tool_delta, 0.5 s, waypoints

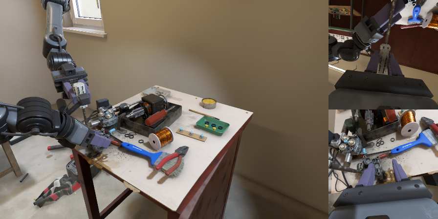R -193 382 523, 46 70 55, 76 2 -65, 50. L -238 252 550, 57 25 -78, 81 -1 59, 28. Base. Camera 440, 0 47 88, 100 -1 0

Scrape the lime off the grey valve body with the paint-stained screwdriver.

R495499504499498499499 L504513500501501499472 B500500500
